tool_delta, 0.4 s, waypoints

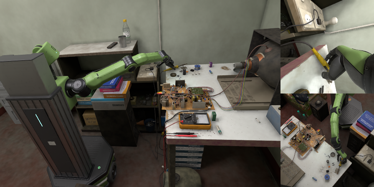R 219 609 1327, 65 76 9, -14 0 99, 36, tips 15 23 124, 26 78 126, 6 71 125, -10 40 66. Camera 1380, -6 53 84, 99 10 0

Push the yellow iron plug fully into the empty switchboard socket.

R499495500500500500497t500499500i498493499m500500500r500500499
